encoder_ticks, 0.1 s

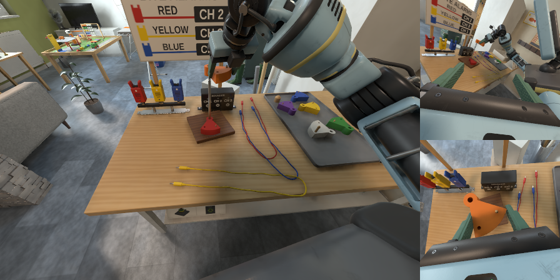R joints 124 31 -62 91 -118 98 49, 653 -179 252, 57 2 -82, 4 -100 0, 68. L joints 30 52 59 134 -46 74 -4, 318 323 328, 46 -88 -7, -85 -46 23, 110. Torso joints 318. Base. Head -15 46. Camera 219 -21 420, 67 -18 -72, -26 -97 0
3461,2404,1347,3086,707,3161,2602,68,2389,2643,2724,3571,1523,2889,2002,110,318,0,0,2048,1876,2572

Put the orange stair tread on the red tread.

3451,2409,1344,3092,702,3155,2607,58,2389,2643,2724,3571,1523,2889,2003,110,319,0,0,2048,1874,2571
